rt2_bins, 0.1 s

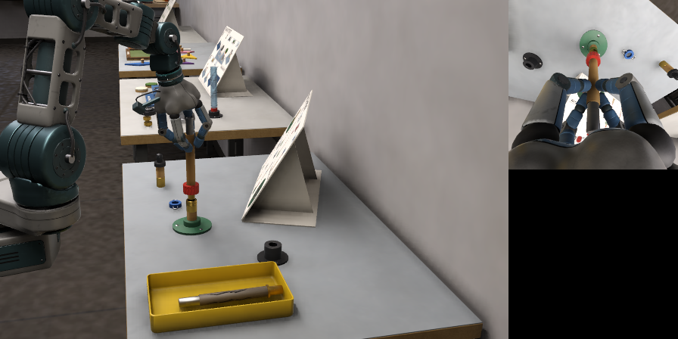R 500 109 225, 26 6 -96, 49 85 19, 17, tips 0 -18 156, 18 0 156, 0 18 156, -18 0 155. Base. Camera 107 -1155 642, 38 86 -35, 91 -40 1

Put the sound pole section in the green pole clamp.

0 128 128 124 128 128 128 251 128 128 128 128 128 128 128 128 128 128 128 128 128 128 128
